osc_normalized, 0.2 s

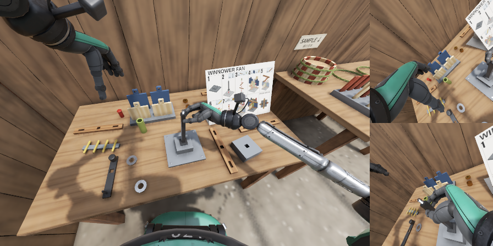R 458 6 218, -22 93 -31, 97 22 -2, 10, tips 15 33 124, 24 58 125, 7 59 125, -10 43 56, -22 42 51. L 448 215 372, -1 0 -100, -100 0 1, 96, tips 15 12 123, 21 -106 124, 4 -106 125, -12 -107 122, -28 -104 102. Base. Head 1 42. Camera 134 1 561, 66 1 -75, 2 -100 0

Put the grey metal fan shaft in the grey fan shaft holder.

[0.001, 0.001, -0.006, 0.000, 0.000, 0.000, 1.00, -0.002, -0.034, 0.013, 0.000, 0.013, 0.004, 0.003, 0.020, 0.010, 0.000, 0.000, 0.000, 0.000, 0.000, 0.000, 0.000, 0.000, 0.000, 0.000, 0.000, 0.000, -1.00, 0.000, 0.000, 0.000, 0.000, 0.000, 0.000, 0.000, 0.000, 0.000, 0.000, 0.000, 0.000, 0.000, 0.000, 0.000, 0.000, 0.000, 0.000, 0.000, 0.000]
